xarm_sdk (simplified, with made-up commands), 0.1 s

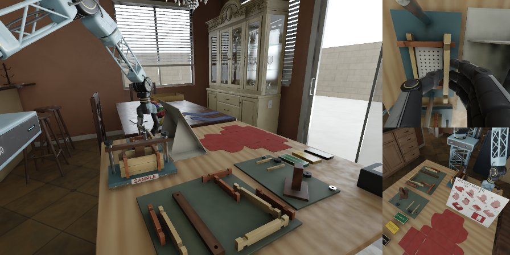R 604 532 92, 4 -1 -100, 100 -3 4, 7, tips 0 -16 176, 30 14 178, 0 14 178, -30 16 178. Base. Camera 411 -574 439, 37 88 -29, 92 -40 -4
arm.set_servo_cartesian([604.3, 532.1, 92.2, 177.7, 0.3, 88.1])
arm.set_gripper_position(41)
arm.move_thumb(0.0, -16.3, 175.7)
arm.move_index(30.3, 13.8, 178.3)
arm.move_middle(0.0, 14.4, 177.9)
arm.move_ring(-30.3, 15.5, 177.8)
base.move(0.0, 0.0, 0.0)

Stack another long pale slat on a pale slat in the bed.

arm.set_servo_cartesian([602.4, 533.3, 88.4, 176.8, -0.1, 88.1])
arm.set_gripper_position(0)
arm.move_thumb(0.0, -8.4, 172.5)
arm.move_index(30.3, 9.5, 176.6)
arm.move_middle(0.0, 9.0, 176.0)
arm.move_ring(-30.3, 11.9, 176.3)
base.move(0.1, 0.0, 0.0)
